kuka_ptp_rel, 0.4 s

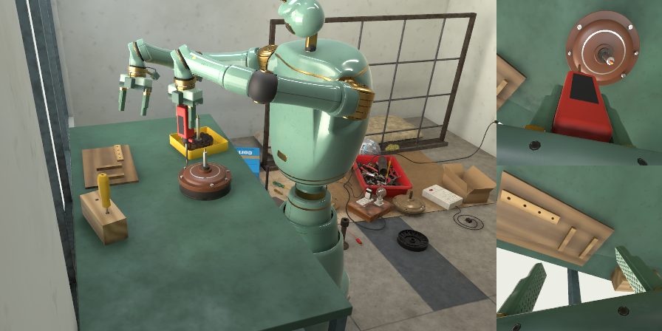R joints 83 48 -56 80 115 -111 30, 602 -316 213, 27 21 -94, -56 83 2, 89. L joints 111 -4 -92 65 140 -114 129, 497 -68 242, 1 0 -100, -38 93 0, 42. Torso joints 327. Base. Camera 1026 1250 842, -45 -76 -47, -87 49 4

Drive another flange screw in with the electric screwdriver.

R: PTP_REL {A1 0.01, A2 -0.06, A3 -0.01, A4 -0.07, A5 -0.03, A6 0.00, A7 -0.01}
L: PTP_REL {A1 -1.17, A2 0.93, A3 0.46, A4 -4.45, A5 -1.05, A6 -1.28, A7 -5.20}
L: GRIP(31.6)
